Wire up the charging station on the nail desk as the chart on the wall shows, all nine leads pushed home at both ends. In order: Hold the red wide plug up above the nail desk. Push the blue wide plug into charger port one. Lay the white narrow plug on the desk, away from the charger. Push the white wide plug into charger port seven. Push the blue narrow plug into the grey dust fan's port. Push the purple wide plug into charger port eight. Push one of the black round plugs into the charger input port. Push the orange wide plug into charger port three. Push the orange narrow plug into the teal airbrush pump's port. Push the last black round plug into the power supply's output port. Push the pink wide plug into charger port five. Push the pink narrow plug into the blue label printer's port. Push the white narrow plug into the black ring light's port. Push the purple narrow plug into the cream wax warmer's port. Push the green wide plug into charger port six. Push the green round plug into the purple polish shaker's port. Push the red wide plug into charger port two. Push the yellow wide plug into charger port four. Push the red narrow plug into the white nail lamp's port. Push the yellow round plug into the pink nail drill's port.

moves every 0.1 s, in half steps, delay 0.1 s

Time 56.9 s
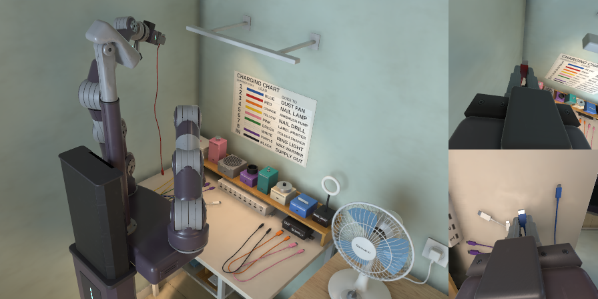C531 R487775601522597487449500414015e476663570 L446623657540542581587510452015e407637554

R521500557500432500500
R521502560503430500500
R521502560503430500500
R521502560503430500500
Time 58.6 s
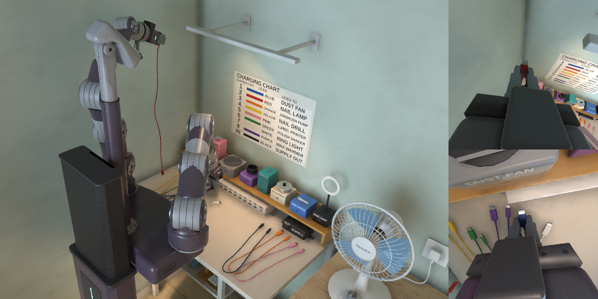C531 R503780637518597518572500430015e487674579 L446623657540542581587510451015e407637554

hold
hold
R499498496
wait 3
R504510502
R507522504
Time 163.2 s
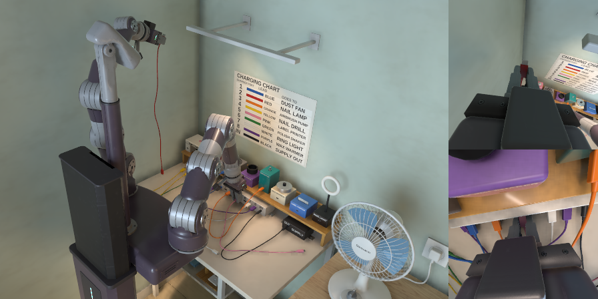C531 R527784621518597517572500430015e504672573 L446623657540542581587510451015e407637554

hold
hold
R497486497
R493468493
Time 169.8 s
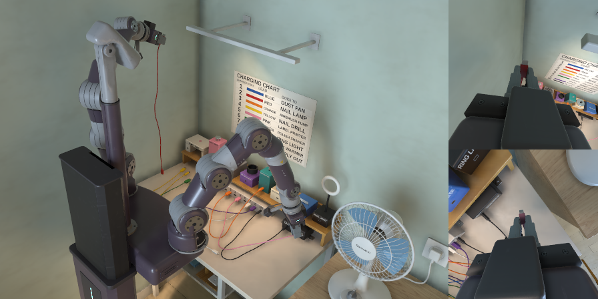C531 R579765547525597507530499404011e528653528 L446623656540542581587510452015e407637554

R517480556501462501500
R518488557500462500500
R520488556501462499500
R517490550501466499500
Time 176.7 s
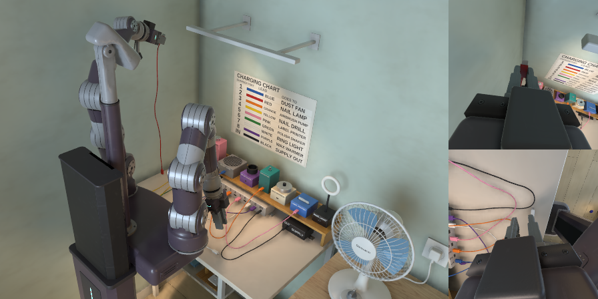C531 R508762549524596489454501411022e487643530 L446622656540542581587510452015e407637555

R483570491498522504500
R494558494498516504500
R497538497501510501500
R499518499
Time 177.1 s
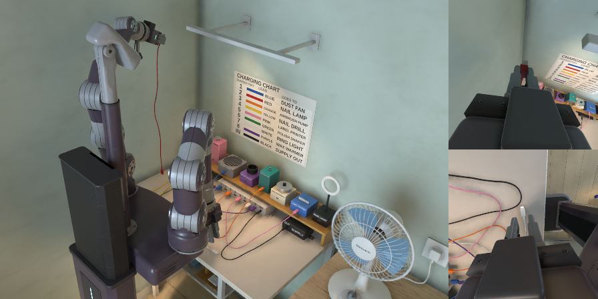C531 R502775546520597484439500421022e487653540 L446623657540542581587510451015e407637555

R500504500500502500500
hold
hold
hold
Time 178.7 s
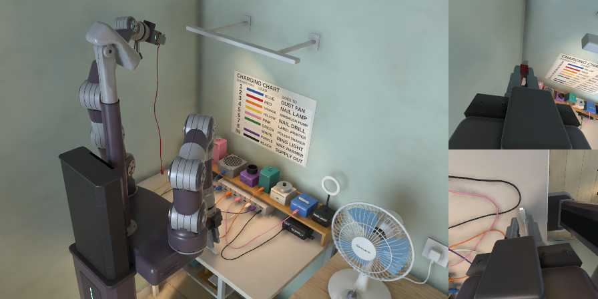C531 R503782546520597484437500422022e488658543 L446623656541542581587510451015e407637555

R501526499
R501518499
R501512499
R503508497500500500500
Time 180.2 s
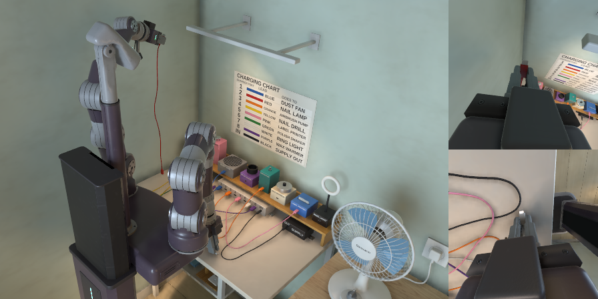C531 R503789546521597484438501422011e489665544 L446623657540542581587510452015e407637555

R524454491498482504500
R552462476496468507500
R577470465493456510500
R593474458491448508500
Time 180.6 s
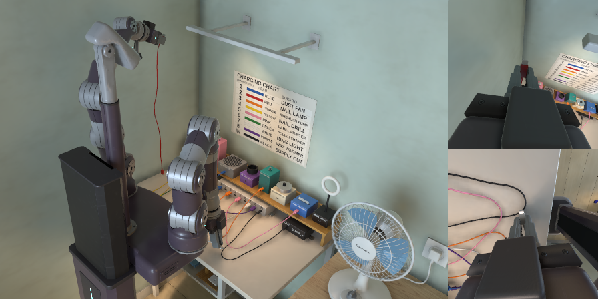C531 R508780544519597486449498414011e492657539 L446623657541542581587510451015e407637555

R603474463491442505500
R607472470492442500500
R608468480496442496500
R611466491499442493500
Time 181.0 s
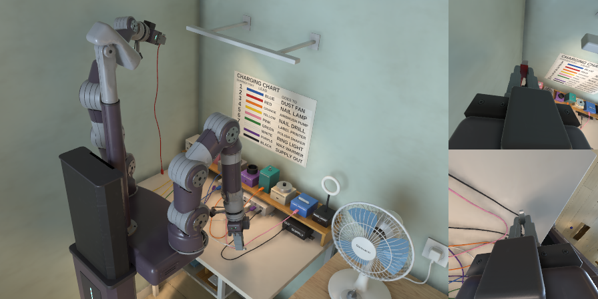C531 R530775536519598488488491401011e506652532 L446623656541542581587510451015e407637555

R612466504502442490500
R607466514504446490500
R579472519504460493500
R549480520502476496500
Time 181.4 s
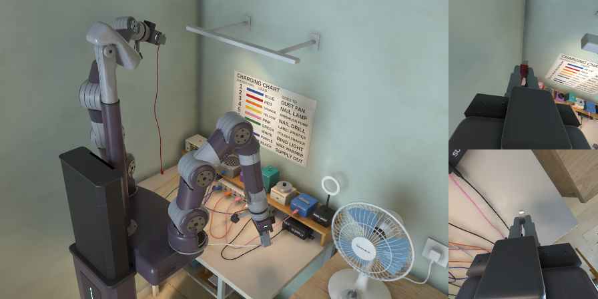C531 R553768537526597499529492405011e515648526 L446623656541542581587510451015e407637555

R535482522502484496500
R531484521501484499500
R532486519501484499500e513498499 Le500496497
R536484521503484497500e502504496
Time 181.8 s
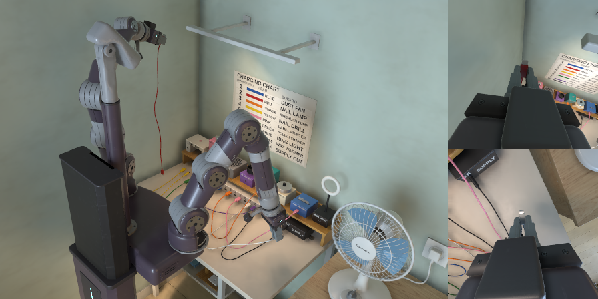C531 R561765541527596504543492410011e520646527 L446623657541542581587510451015e407636554

R539482538504480499500
R543474556504478502500
R542476567506476503500
R546476580506474503500
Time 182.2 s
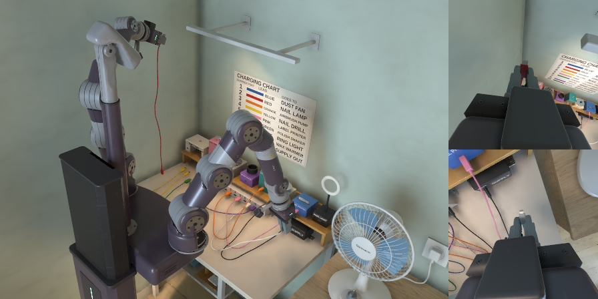C531 R569761548526596509554494416011e521647528 L446623656540542581587510451015e407637554

R553474588504474504500
R553480582504480504500
R548488568504486502500
R537494548503490500500
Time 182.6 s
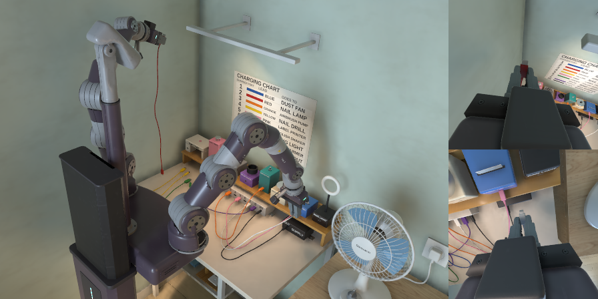C531 R581756566520597516568498427011e526652533 L446623657541542581587510451015e407637554

R525496529503494500500
R511498512
hold
R499498499
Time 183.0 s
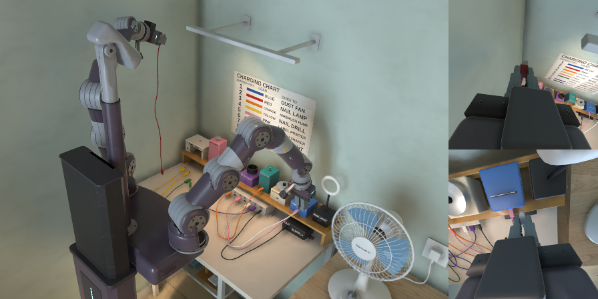C531 R587756573518597518572500431011e529656537 L447623657540542581587510451015e407637554

hold
hold
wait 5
R497498497
hold
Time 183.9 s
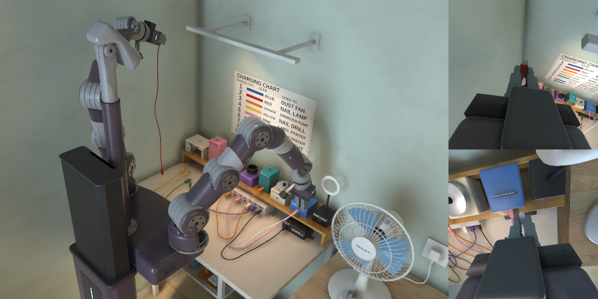C531 R587756573519597518572500430011e529656537 L447623657540542581587510452015e407637554

hold
R500498497
R515508483
R532520467
R545526457
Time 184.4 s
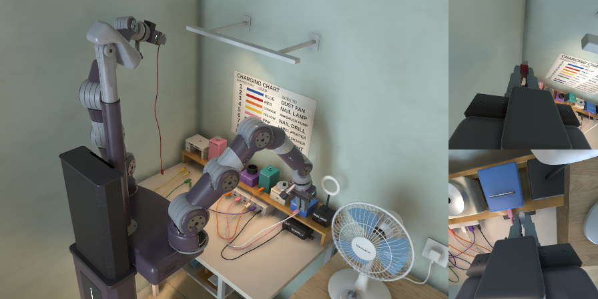C531 R588757572518597518572500430011e531657536 L446623657540542581587510451015e407637554

R546528456
R535532467497500500500
R522532482
R511524495
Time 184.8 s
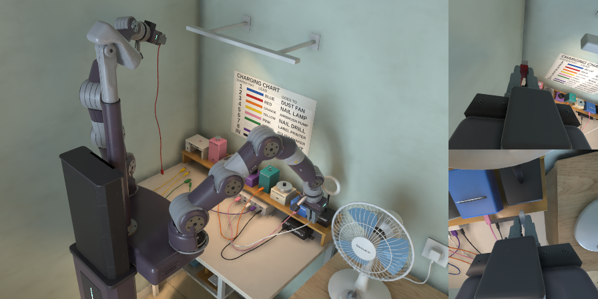C531 R597763563517597518572500431011e538663533 L447623656540542581587511451015e407637554

R504512502
R501504504
R503498506
R504498504
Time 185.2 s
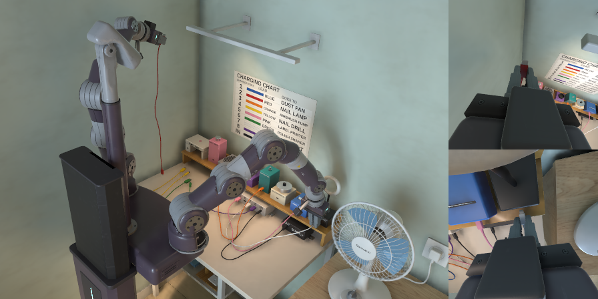C531 R599767563518597517572499430011e541666534 L447623657540542581587510451015e407637554

R506498506
R505498509
R507500510
hold
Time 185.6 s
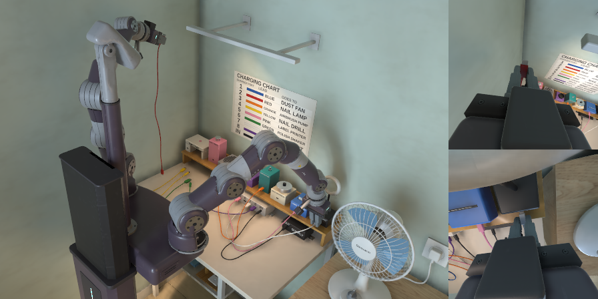C531 R600767564518597517572499430011e541667534 L446623656540542581587510451015e407637554

R504500504
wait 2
R507498507
R510498510
R511498514
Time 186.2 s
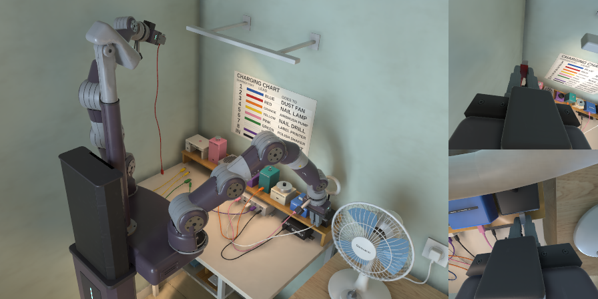C531 R601767565517597517572499430011e541668535 L446622656540542581587510451015e407637554

R512498513503500497500
R512498513
R507498507
R504498504
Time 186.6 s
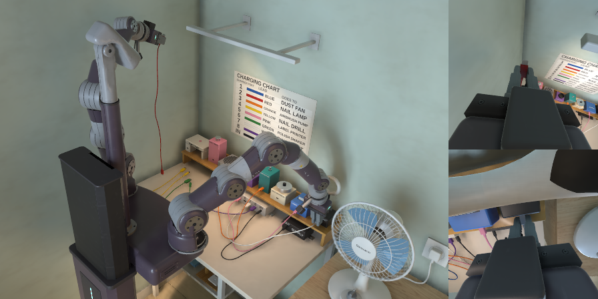C531 R601767566516597517572500431011e542669535 L446622656541542581587510451015e407637554

R500498500
R499498499
hold
hold
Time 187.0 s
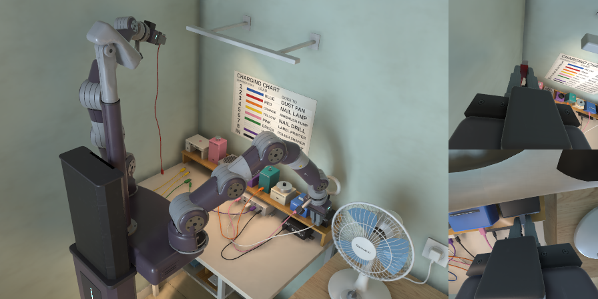C531 R601767566517597518572500431011e542668535 L447623657540542581587510452015e407637554

hold
R499498499500500500510
R499498499500500500504
hold
hold
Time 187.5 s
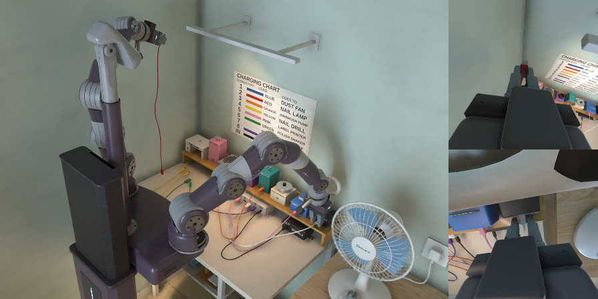C531 R601767565517597518572500431015e542668535 L447623657540542581587510452015e407637554

R496488498
R490470498
R477464505
R460476522500496500500
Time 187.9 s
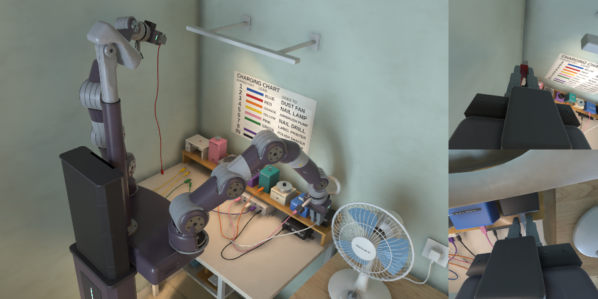C531 R601765565518597518572500430015e540666534 L447623657540542581587511452015e407637554

R442490541500492500507
R427498556500490500500
R416500566500490500500
R411500569500490500500
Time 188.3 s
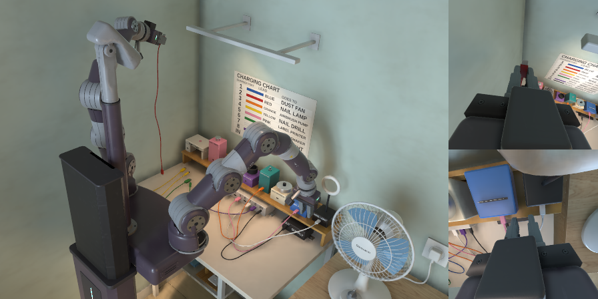C531 R589762573517597519575499434022e534661538 L447623657540542581587511452015e407637554

R411502569501488501500
R411502569501488501500
R412502570501490501500
R411502569501490501500
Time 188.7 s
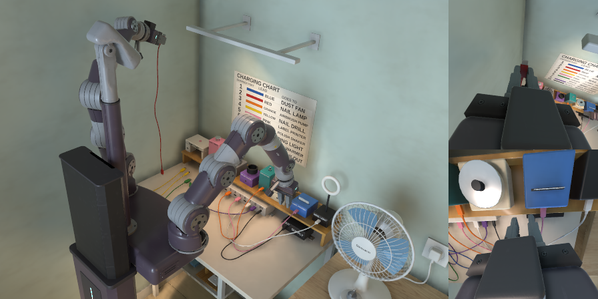C531 R571762589516597520580499440022e524657546 L446623657540542581587511452015e407637554

R412500570501488501500
R411502569500488500500
R411502569500488500500
R412502570501488501500
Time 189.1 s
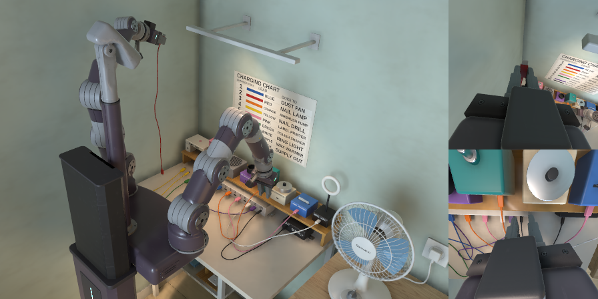C531 R552763604515597521585499447022e515657554 L446623657540542581587511452015e407637554

R412502570501488501500
R412502570501488501500
R412502570501488501500
R412502567501488501500
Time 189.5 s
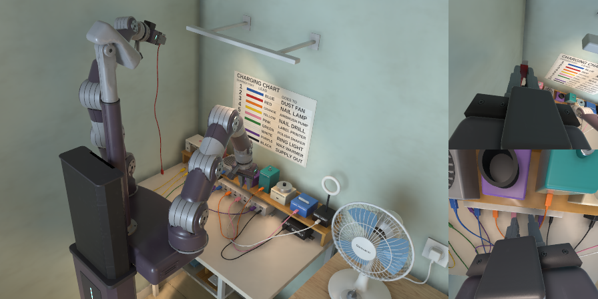C531 R533764619513597522589499454022e505659562 L446623657540542581587510452015e407637554

R412502567501488501500
R413502569501490501500
R416502566501490501500
R426502559501490501500
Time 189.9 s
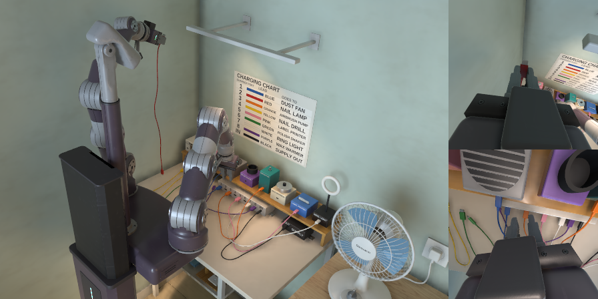C531 R514765634511597523592499462022e495664570 L446623657540542581587510452015e407637554

R442500547501492501500
R460500530501494501500
R477500516
R493498507
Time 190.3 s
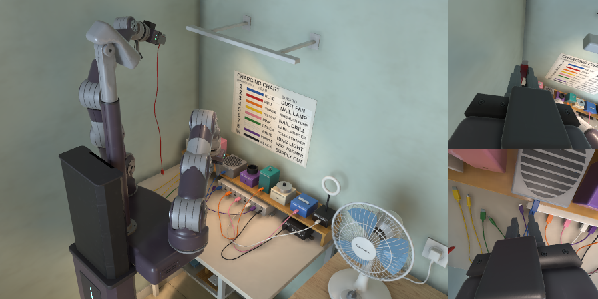C531 R501765645509597523594499467022e489669575 L446623657540542581587510452015e407637554

hold
R500498497
hold
hold
hold
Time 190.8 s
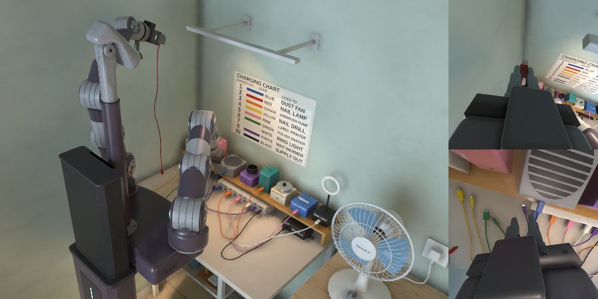C531 R500765646509597524594499467022e488670576 L446623657540542581587510451015e407637554

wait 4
R503498497
hold
hold
hold
R492504491510512496500
R482508484517524492500
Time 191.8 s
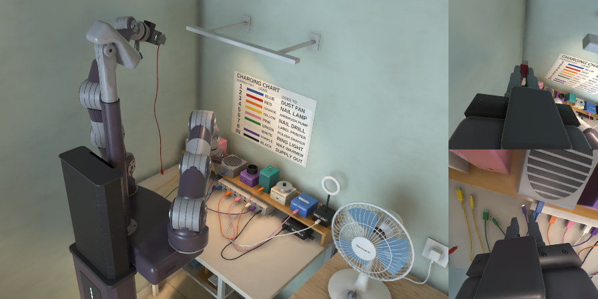C531 R501765646509597524594499467022e489670576 L446623657540542581587510451015e407637554

R475508480520530489500
R472510477522534488500
R472512477523534486500
R476514478520534486500
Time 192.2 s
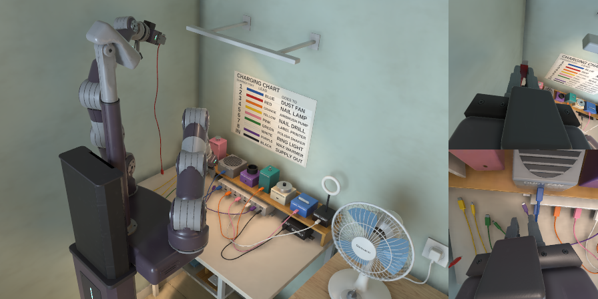C531 R496768642522591534585499448022e482666573 L446623657540542581587510452015e407637554

R482518484519530488500
R499528499514520489500
R512538510509510495500e492534530 Le501500501
R522544515
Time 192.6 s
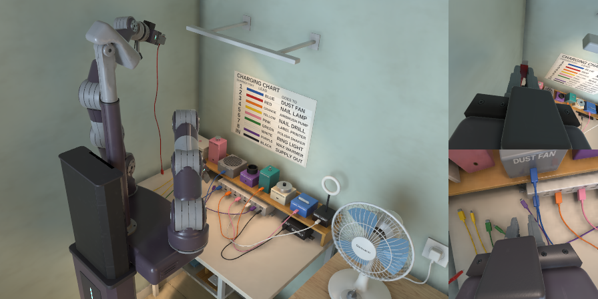C531 R493772640538583540573500432022e474670575 L446623657540542581587510452015e407637554

R524544516500502500500
R522536515
R518528510
R515522510
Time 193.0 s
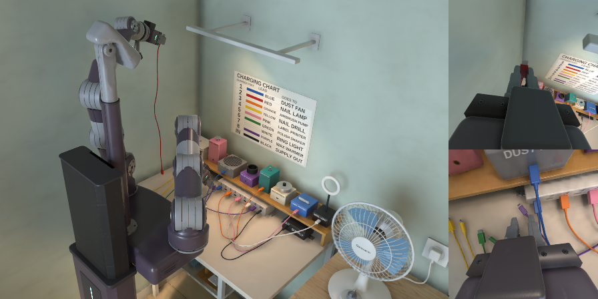C531 R497782644540583540572499430022e476678580 L446623657540542581587510452015e407637554

R514518509
R510514504
R506508503
R504506502
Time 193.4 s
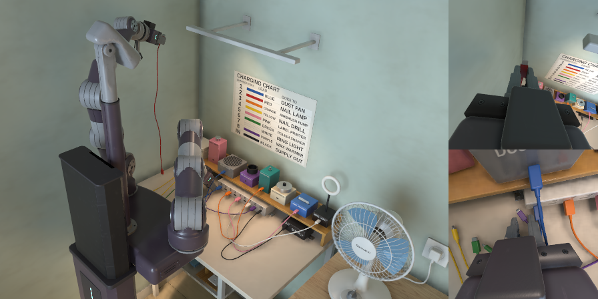C531 R500786646540583540572499430022e478682583 L446623657540542581587510451015e407637554

R503504500
R503504500
hold
hold
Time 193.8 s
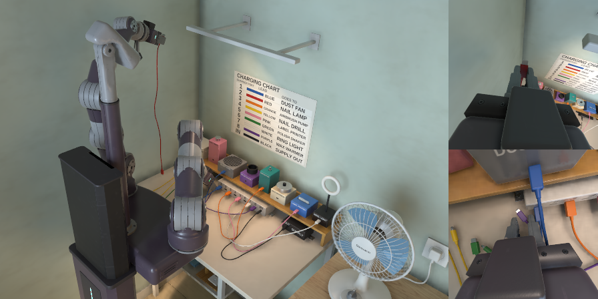C531 R500787646540582540572499430022e478683583 L446623657541542581587510452015e407637554

R501498499
R502494496
hold
R502498496
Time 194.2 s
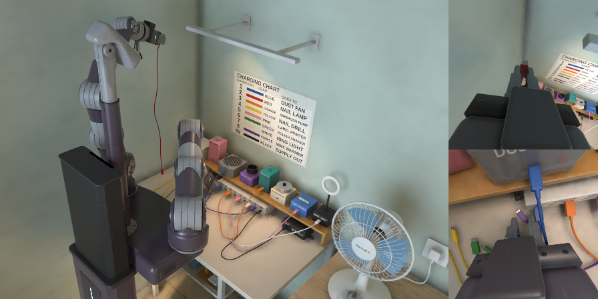C531 R500786646540583540572499430022e478682583 L446623657540542581587510451015e407637554

R502500496
R502502496
hold
hold
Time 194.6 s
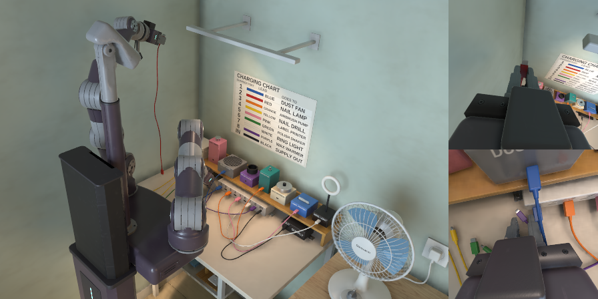C531 R500786646540583540572500430022e478682583 L446623657540542581587510451015e407637554

R499500501
R496500504
R490502507
R487502510
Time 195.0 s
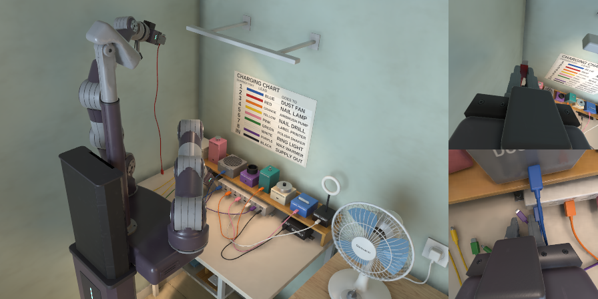C531 R500787646540583540572499430022e478683583 L446623657540542581587510452015e407637554

R486502511
R484502512
R486502511
R488500508
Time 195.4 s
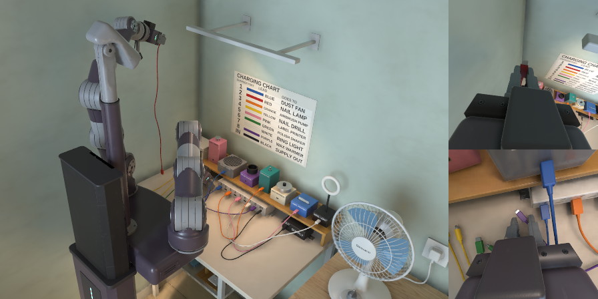C531 R497787648540582540571499430022e476684583 L446623657540542581587510452015e407637554

R490490501
R492482494498498504500
R496478493493496510500
R502480496486496514500
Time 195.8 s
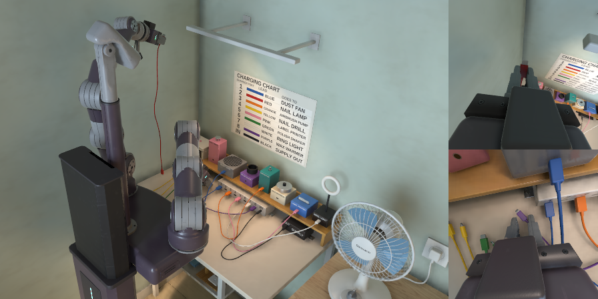C531 R495785649539583540572499431022e475683583 L446623657540542581587510451015e407637554

R506482497481494518500
R506484500478492521500
R506486503480492519500
R504488502484494515500
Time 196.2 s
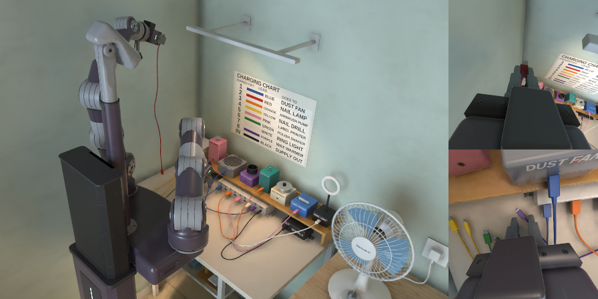C531 R496782648527592529575499434022e480680582 L446623657541542581587510451015e407637554

R503490497488496511500
R500492497491496508500
hold
hold
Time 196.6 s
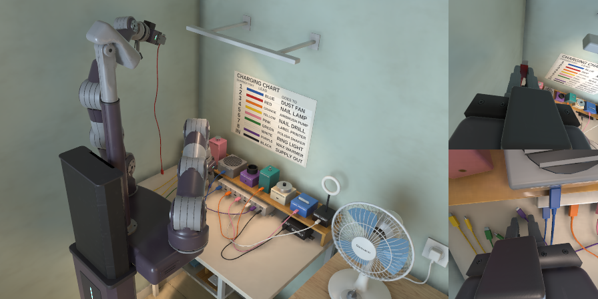C531 R496780648517596520577500437022e484681582 L446623657540542581587510451015e407637554

hold
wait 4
R501502499503488497500
R503508497507472496500
R503512497510460496500
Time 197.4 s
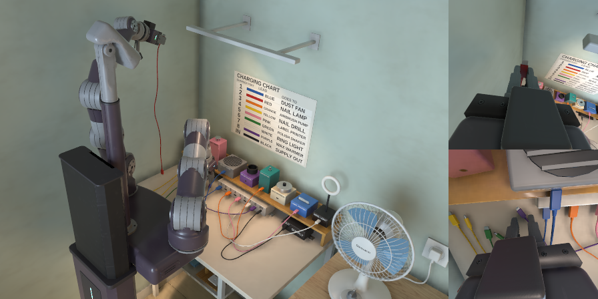C531 R496780649517596521580499440022e484681582 L446623657540542581587510451015e407637554

R503514497511452495500
R503512497511456495500
R501510499510466496500
R501512501506478497500
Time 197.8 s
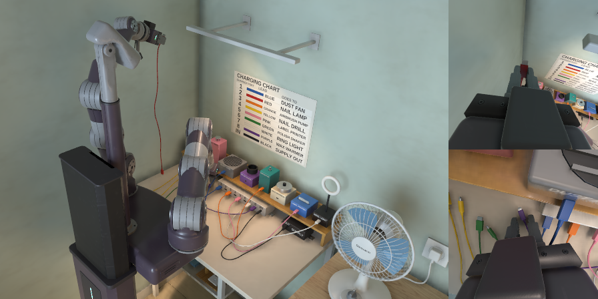C531 R497783649512594533595500468022e486680581 L446623657541542581587510451015e407637554

R501514501503488500500
R503514503
R501512504
R500508503
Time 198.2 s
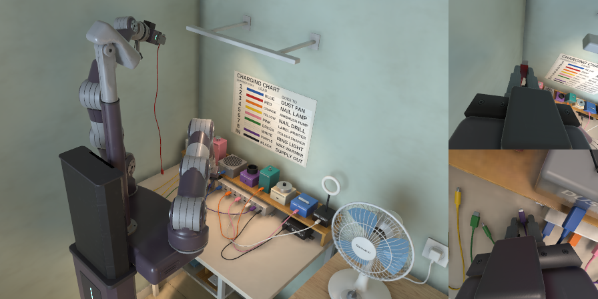C531 R497787649508593537598500479022e488682582 L446623657540542581587510451015e407637554

R500506500
R501504499
R501500499500500500478
hold
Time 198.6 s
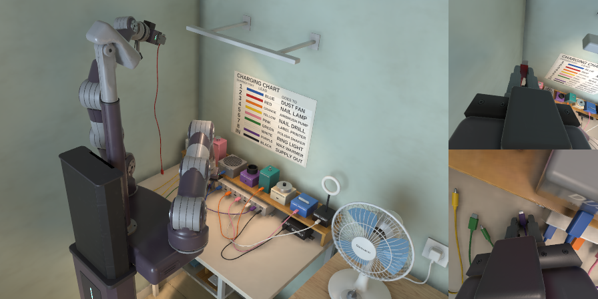C531 R497788650508593537598500479022e488683583 L446623657540542581587510451015e407637554

hold
hold
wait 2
R493482496
R486460494
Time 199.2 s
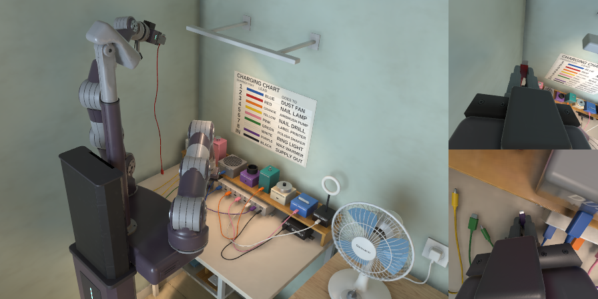C531 R497788650508593536598500479011e488683583 L446623657540542581587510451015e407637554

R484436498
R484422498
R483420497499504501500
R476428492497510503500
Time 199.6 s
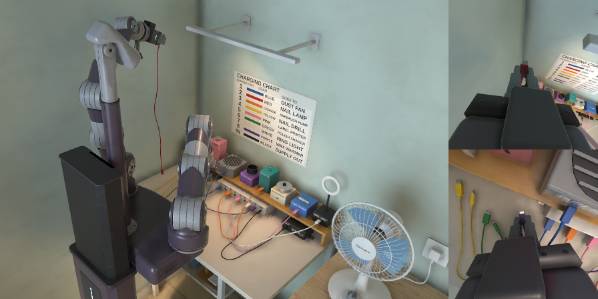C531 R494776650509593537598500479011e486675579 L446623657540542581587510451015e407637554

R459446486497520506500
R443462475496530507500
R449456458496536504500
R465442443496536504500
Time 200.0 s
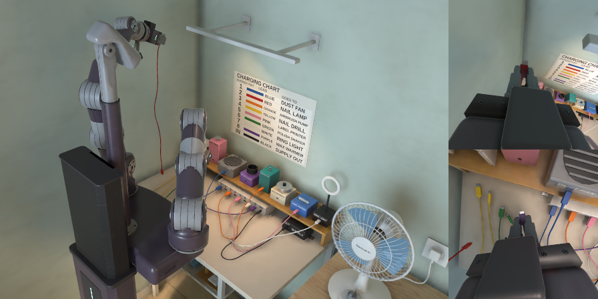C531 R486764647511594534594502465011e480667574 L446623657540542581587510452015e407637554

R479434437496534501500
R490438440496530501500
R495452455496522501500
R498468469497514500500
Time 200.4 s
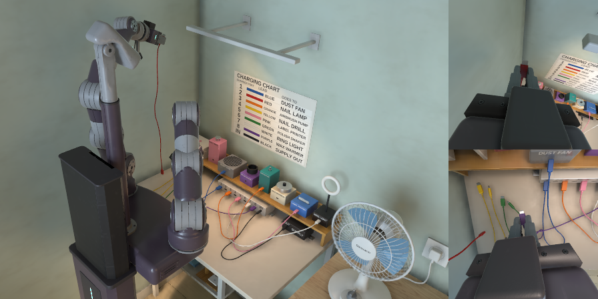C531 R480752635517594529582503443011e475655564 L446623657541542581587510451015e407637554

R500484483
hold
hold
R500498500500502500500
